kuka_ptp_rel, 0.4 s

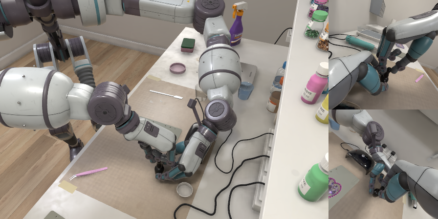R joints 130 11 -98 83 -98 48 -159, 801 242 78, 0 0 -100, 57 82 0, 3, tips 22 41 153, 24 74 155, 8 54 93. L joints -59 120 77 85 150 -40 -17, 803 248 22, -29 -70 -65, -93 38 1, 12, tips 21 -35 153, 23 -78 155, 9 -56 79. Torso joints 274. Camera 1212 105 700, -67 25 -69, 35 94 0

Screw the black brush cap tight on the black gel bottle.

R: GRIP(0.0)
R: SET_thumb({thumb_x 2.0, thumb_y 17.0, thumb_z -6.0})
R: SET_index({index_x 2.2, index_y -15.4, index_z -7.0})
R: SET_middle({middle_x -0.5, middle_y -0.9, middle_z -3.5})
L: GRIP(0.0)
